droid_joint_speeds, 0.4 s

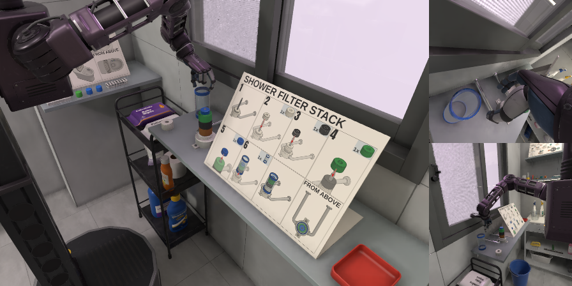R joints 113 10 -134 94 87 -79 142, 528 -95 150, 1 0 -100, 44 -90 0, 48, tips 13 9 105, 20 70 106, 5 69 105, -8 34 55, -18 33 50. Torso joints 727. Base. Camera -27 -880 587, 50 64 -58, 79 -61 -1

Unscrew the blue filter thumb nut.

[0.40, 0.39, -0.52, 0.71, 0.04, 0.24, 0.48, 0.53, 0.000, 0.016, -0.002, 0.000, -0.008, -0.003, 0.000, -0.009, -0.002, 0.000, 0.000, -0.002, 0.000, 0.000, 0.000, 0.001, 0.000, 0.000, 0.000]
